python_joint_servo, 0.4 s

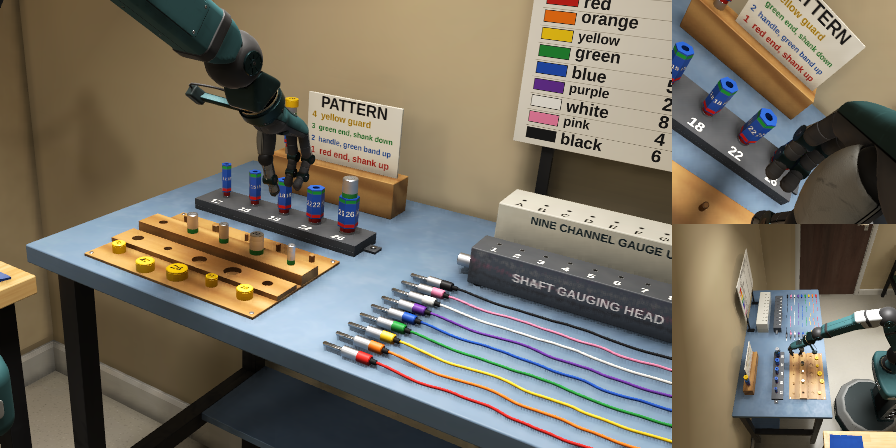R joints 6 21 104 16 -1, 645 -45 124, 3 -1 -100, 100 -9 3, 26, tips 15 26 124, 24 67 125, 6 68 125. Torso joints 567. Base. Camera -227 -685 505, 79 49 -38, 55 -84 5
arm.servo_j([0.102, 0.358, 1.822, 0.280, -0.018])
arm.gripper.move(0.026)
arm.move_thumb(0.015, 0.026, 0.124)
arm.move_index(0.024, 0.067, 0.125)
arm.move_middle(0.006, 0.068, 0.125)
torso.move(0.567)
base.move(0.000, 0.000, 0.000)

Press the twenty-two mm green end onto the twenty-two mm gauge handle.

arm.servo_j([0.079, 0.361, 2.036, 0.067, -0.020])
arm.move_thumb(0.015, 0.027, 0.124)
